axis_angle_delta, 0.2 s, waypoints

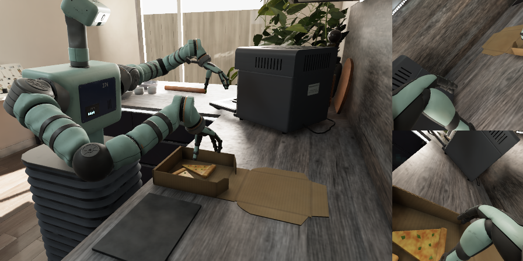R 488 31 75, 0 1 -100, 51 86 1, 81, tips 13 -9 104, 17 87 105, 4 88 105. L 405 395 227, 8 -5 -100, -99 7 -8, 81, tips 13 10 103, 18 -89 104, 3 -90 105. Base. Camera 763 -748 456, -35 87 -34, 93 37 -1

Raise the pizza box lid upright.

right position: 0.0 0.0 0.0; gripper: 8.0; thumb: 0.0 -0.1 0.0; index: 0.0 0.0 0.0; middle: 0.0 0.0 0.0
left position: 3.3 3.7 0.0; rotation: -0.21 -0.73 -0.65 8.9
base: 0.0 0.0 0.0
